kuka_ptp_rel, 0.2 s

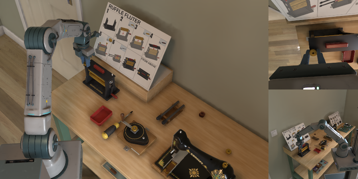R joints 4 39 -15 89 12 54 -157, 611 -140 149, 1 0 -100, -72 -69 -1, 24. Torso joints 563. Base. Camera -594 -313 1305, 66 -4 -75, -6 -100 0

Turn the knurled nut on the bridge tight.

PTP_REL {A1 -3.33, A2 0.73, A3 -4.90, A4 -0.26, A5 3.64, A6 1.02, A7 14.40}
GRIP(0.2)
SET_torso({t1 -1.5})
